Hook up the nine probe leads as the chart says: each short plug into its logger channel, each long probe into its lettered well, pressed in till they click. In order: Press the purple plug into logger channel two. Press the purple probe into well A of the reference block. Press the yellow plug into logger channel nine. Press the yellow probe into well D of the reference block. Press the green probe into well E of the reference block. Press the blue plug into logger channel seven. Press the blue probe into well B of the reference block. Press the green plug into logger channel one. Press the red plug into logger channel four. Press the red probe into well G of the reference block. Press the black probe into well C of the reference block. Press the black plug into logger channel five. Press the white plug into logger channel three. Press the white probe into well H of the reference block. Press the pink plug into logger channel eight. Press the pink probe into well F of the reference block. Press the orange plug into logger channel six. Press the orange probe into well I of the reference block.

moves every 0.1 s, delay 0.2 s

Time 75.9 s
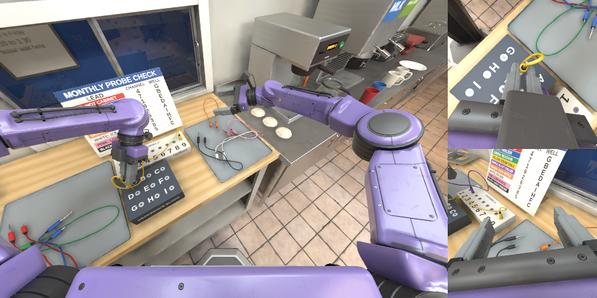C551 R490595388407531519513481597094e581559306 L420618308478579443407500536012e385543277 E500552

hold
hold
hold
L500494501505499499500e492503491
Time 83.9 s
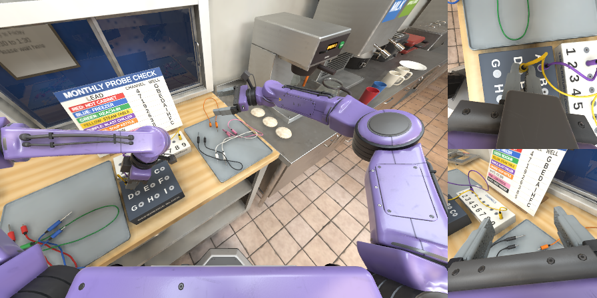C551 R490595388407531519513481597094e581559306 L421620308442580482471500596012e386542278 E500552

L500507500
hold
hold
hold
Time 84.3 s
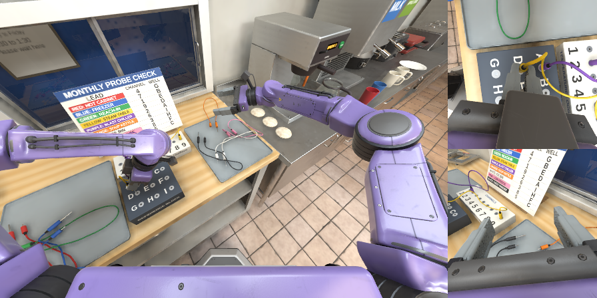C551 R490595388407531519513481597094e581559306 L420622308442580482471500596012e386543279 E500552

L501508500
L501517500
L500524500e499516510
L500524500
L500521500
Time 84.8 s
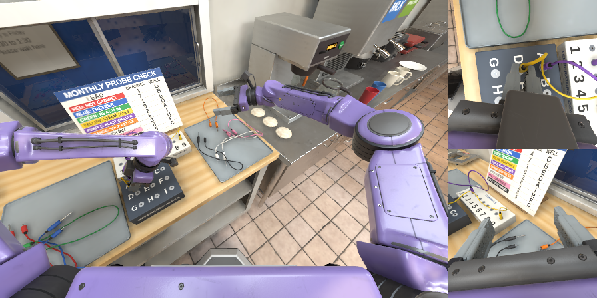C551 R490595388407531519513481597094e581559306 L421625308442579482471500596012e387545282 E500552

L499519500
L500514500
L500509500
hold
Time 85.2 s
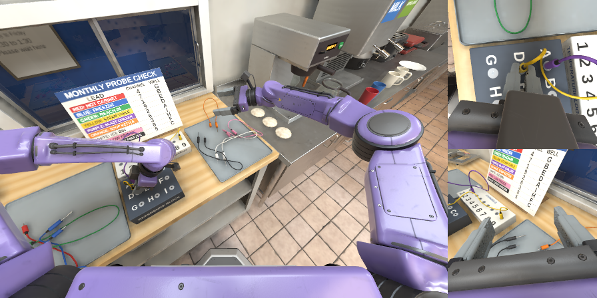C550 R490595388407531519513481597094e581559307 L421631308441579483471500596012e387548284 E500552

hold
L500505500
L500502500500500497510
L500500500500500497509
